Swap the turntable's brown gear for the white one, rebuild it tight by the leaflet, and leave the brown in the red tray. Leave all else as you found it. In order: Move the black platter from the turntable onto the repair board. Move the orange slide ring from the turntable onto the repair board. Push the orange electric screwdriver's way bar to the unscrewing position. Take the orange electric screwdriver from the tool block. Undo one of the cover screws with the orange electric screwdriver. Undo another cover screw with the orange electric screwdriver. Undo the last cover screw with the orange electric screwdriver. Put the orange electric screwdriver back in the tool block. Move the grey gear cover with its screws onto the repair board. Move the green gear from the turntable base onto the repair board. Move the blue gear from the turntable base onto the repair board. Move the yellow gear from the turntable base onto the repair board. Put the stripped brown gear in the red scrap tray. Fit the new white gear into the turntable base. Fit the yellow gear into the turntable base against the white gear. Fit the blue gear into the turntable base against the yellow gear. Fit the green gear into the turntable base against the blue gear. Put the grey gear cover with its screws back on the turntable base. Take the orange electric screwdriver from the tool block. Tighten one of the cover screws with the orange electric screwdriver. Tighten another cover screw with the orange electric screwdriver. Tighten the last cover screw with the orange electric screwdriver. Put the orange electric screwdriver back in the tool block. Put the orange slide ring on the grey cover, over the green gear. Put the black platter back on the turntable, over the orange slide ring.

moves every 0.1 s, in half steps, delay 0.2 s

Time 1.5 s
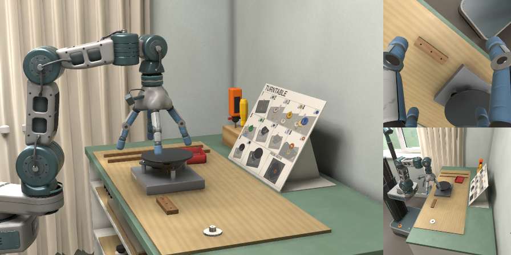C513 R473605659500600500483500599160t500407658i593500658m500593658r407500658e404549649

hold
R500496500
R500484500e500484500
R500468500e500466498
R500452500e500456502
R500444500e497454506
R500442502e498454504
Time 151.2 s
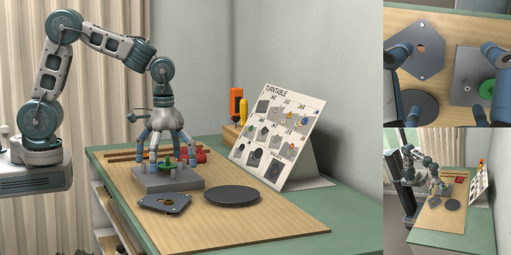C513 R480622670500600500538500592148t500417657i583500657m500583658r417500657e415525670

R499508472498504500500
R501508472
R501508472500504500500
R501508472500504500500
R499508472500504500500
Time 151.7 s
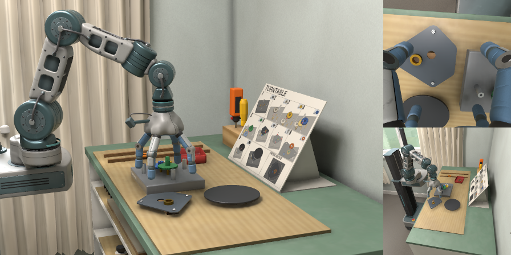C513 R480624663500600500541500591148t500417657i583500657m500583658r417500657e416526668

R499508472500504500500
R499510472500504500500
R501514476500504500500
R500518480
R500524486498504500500
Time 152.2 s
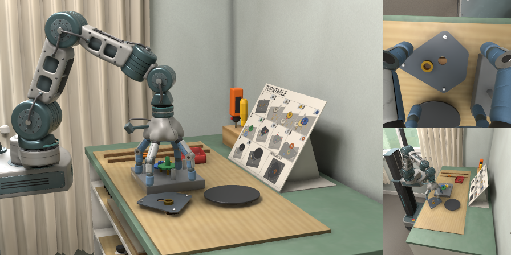C513 R480627655500600500545500590148t500417657i583500657m500583658r417500657e418527665

R499528492
R500524498500502500500
hold
R500502500
hold
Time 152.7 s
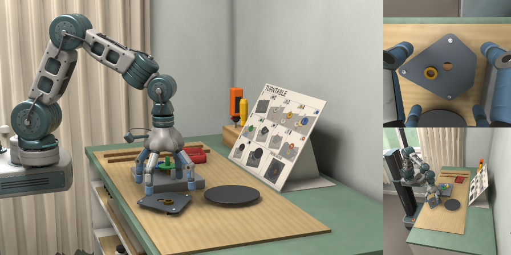C513 R480632653500600500546500589148t500417657i583500657m500583658r417500657e420528664

hold
R500522500
R500542500e515514494
R500546500e515518492
R498536500500500498500t500501500i499500500r501500500
R500528500t500505501i492500501m500494501r508500501
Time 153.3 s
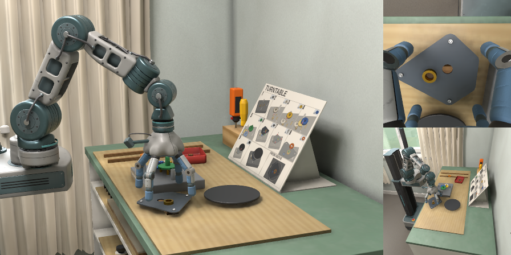C513 R480638653499600500546500589148t500417657i583500657m500583658r417500657e423531663

R500520502t500502500i498500500m500498500r502500500
R500510500t500506501i491500502m500492502r509500502
Rt500499499i502500499m500501499r498500499
Ri503500499
Rt500504500i497500499m500499499r502500499
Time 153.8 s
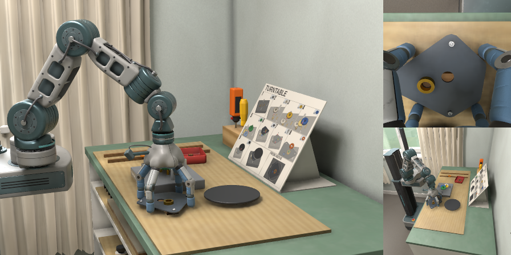C513 R480643653500600500546500589137t500422658i577500658m500578659r423500659e425532662

Rt500512500i490500500m500490499r511500500
Rt500508500i494500500m500493500r506500500
Rt500504500i492500501m500493501r508500501
Rt500511502i480500502m500480503r520500502
Rt500519501i468500500m500468501r532500500
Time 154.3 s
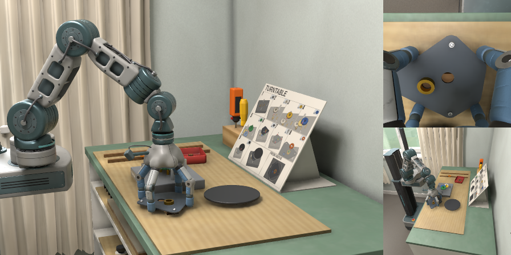C513 R480643653500600500546500589131t500426657i575500657m500576657r425500657e425532662

Rt500519501
Rm500470500
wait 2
R500476500
R500452500
R500428500
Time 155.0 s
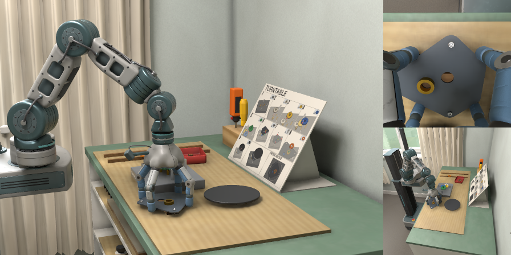C513 R480643653500600500546500589129t500427658i574500658m500574658r426500658e424532662

R500416504
R500424518
R498444538
R496466570
R495480596
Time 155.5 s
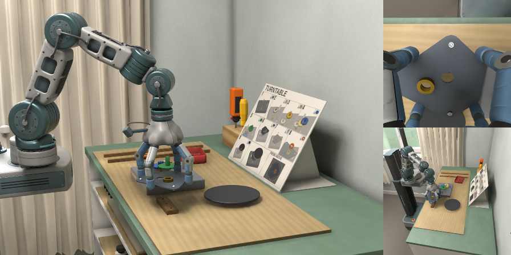C513 R480625656501600500546499589129t500427658i574500658m500574658r426500658e415526665

R494486610
R494488612500498502500
R494490612
R494492612
R494492608
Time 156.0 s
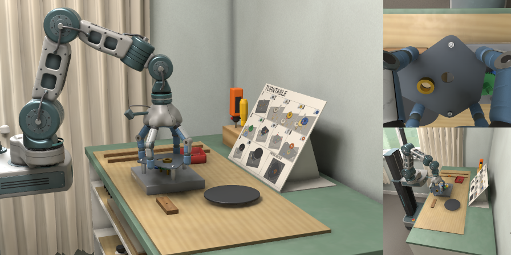C513 R479620679501600500546500589129t500427658i574500658m500574658r426500658e414524673

R495496598
R496508574
R499518548
R499520524
R499520508
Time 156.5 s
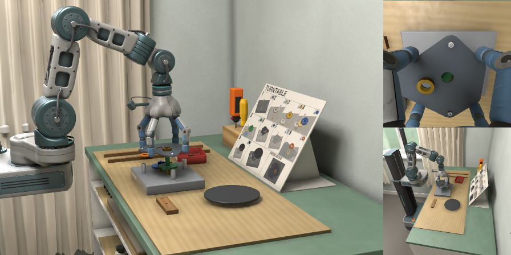C513 R478620706500600499546501589129t500427658i574500658m500574658r426500658e418524682

hold
R500504498
hold
hold
hold
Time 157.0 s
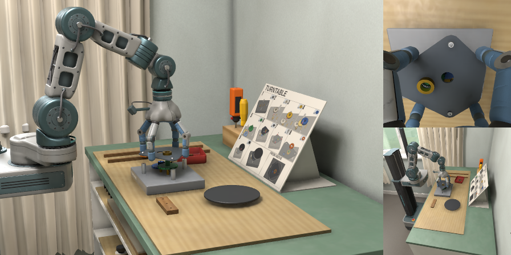C513 R478623708500600500546500589129t500427658i574500658m500574658r426500658e419524683

R500502500
R500504500
R500510500
R500512500
R500512500
R500510500
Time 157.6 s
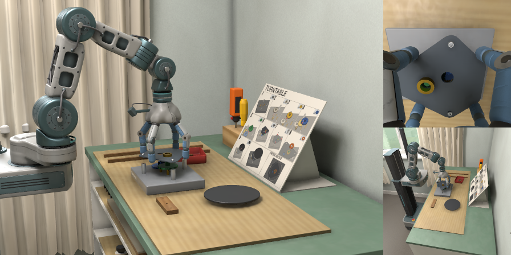C513 R478625708500600500546500589129t500427658i574500658m500574658r426500658e420524683

R500506500
hold
Rt500519501i470499500m500471500r531499500
Ri470499500r531499500
Ri470499500r531499500
Ri470499500r531499500
R500500500i470499500r531499500
R500502500i470499500r531499500
R500504500i470499500r531499500e498506496
R500504500i470499500r531499500
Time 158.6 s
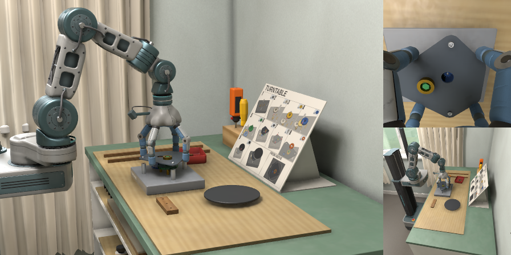C513 R478627708500600500546500589129t500427658i574500658m500574658r426500658e421525683

R498504500i470499500r531499500
R500504502i470498500r531498500
R500504502i470498500r531498500
R500504500i470498500r531498500
R500504500i470498500r531498500
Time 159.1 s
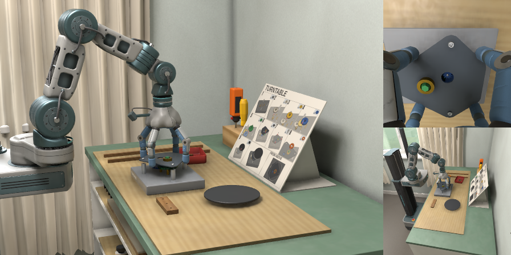C513 R478628708500600500546500589129t500427658i574500658m500574658r426500658e421526683

R500504500i470498500r531498500
R500506500i470498500r531498500
R500506500i470498500r531498500
R500506500i470498500r531498500
R500506500i470498500r531498500
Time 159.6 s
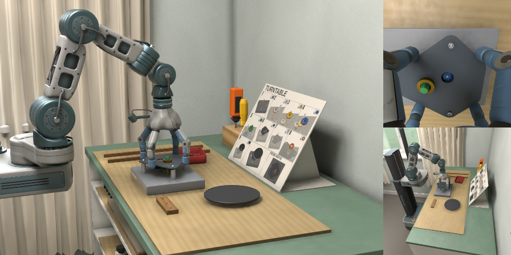C513 R478630708500600500546500589129t500427658i574500658m500574658r426500658e422526683

Ri470498500r531498500
Ri470498500r531498500
Ri470498500r531498500
Ri470498500r531498500
Rt500514501i477499501m500478501r523499501
Rt500505501i492500501m500493501r508500501
Rt500499500i501500500m500501500r499500500
Rt500497500i503500500m500503500r497500500
Rt500495500i505500500m500505500r495500500
Rt500490500i509500500m500509500r492500500
Rt500493500i507500500m500506500
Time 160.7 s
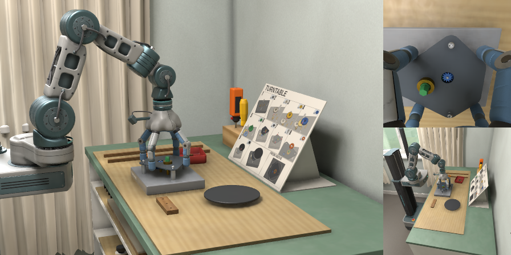C513 R478630708500600500546500589133t500425658i576500658m500577658r424500658e422526683

Rm500502500
Rr499500500
hold
R500496500
R500476500
R500456502500502498500
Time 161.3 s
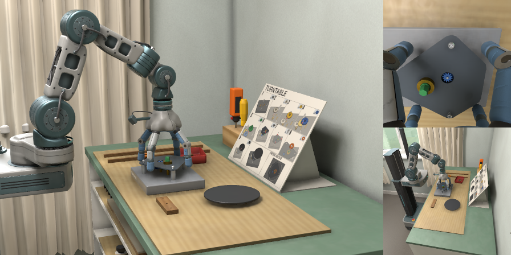C513 R478630708500600500546500589148t500416658i584500658m500583658r416500658e422526684

R506450517503512494500
R514454534505526492500t500505500i495500500m500496500r506500500
R523462551507540489500t500511500i489500500m500490500r512500500
R529470564512550485500t500511500i489500500m500490500r511500500
R531478568514556483500t500511500i489500500m500490500r511500500
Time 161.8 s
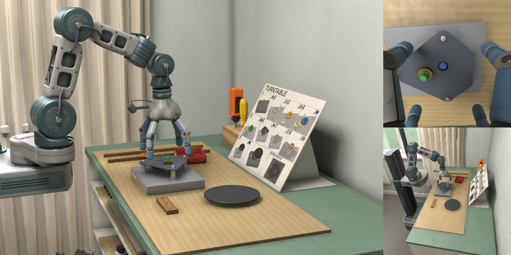C513 R480620713505600502557496582143t500419658i581500658m500581658r419500658e418524683

R530480570516556486500t500511500i489500500m500490500r511500500
R530482570518554486500t500511500i489500500m500490500r511500500
R530484572520554486500t500511500i489500500m500490500r511500500
R530484572522556486500t500510500i489500500m500490500r511500500
R530484570524554487500t500505500i496500500m500490500r505500500
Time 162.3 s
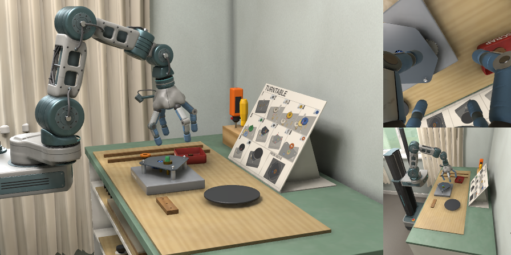C513 R489614731521597509588477543108t500438658i564500658m500565658r436500658e420524689

R530484570526552487500t500503500i496500500m500496500r505500500
R530484570526552487500i496500500m500496500
R528482572527552489500t500505499i493500499m500494499r507500499
R528482572529552489500t500501500i498500500m500498500r501500500
R528482572533550490500m500499500
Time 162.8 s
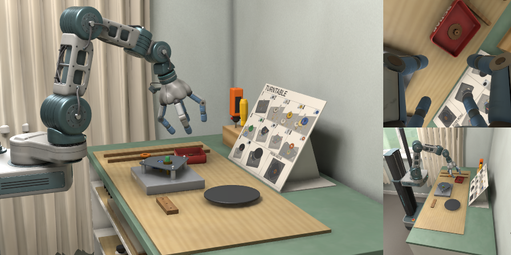C513 R498610750538591515592463490091t500446658i555500658m500555658r446500658e423524697

R528482572533548490500i501500500m500501500e512514536
R526482569535548492500
R524482569537548492500
R526480573537546492500
R526480573539544492500
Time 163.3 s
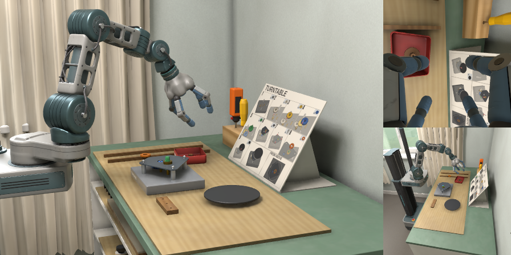C513 R506604769553582520573468440088t500447658i554500658m500554658r446500658e427527707

R524480571541544491500
R522480571543542493500
R522480573543540493500
R524478571543538493500
R522478573545538493500
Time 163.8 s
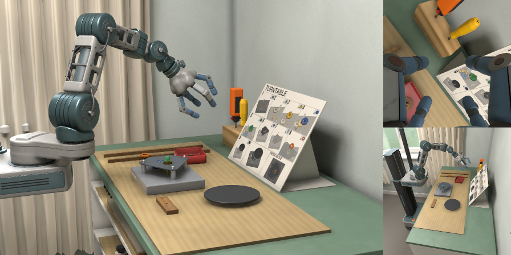C513 R513599788567570524540493409088t500447658i554500658m500554658r446500658e430531721

R520478573547536495500
R522480571549534495500
R522480571551532494500
R526482571551532494500
R530484572549528495500e513548564
